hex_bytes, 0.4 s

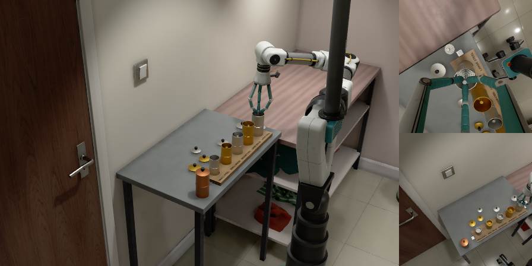R 280 1084 2048, -4 100 -2, -6 -3 -100, 6, tips 0 -11 198, 7 4 198, -9 4 198. Base. Camera 1223, 0 51 86, 100 0 0

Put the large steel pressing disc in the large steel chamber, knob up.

7FA7F88857D2811802FF3800800800800800800800800800800800800
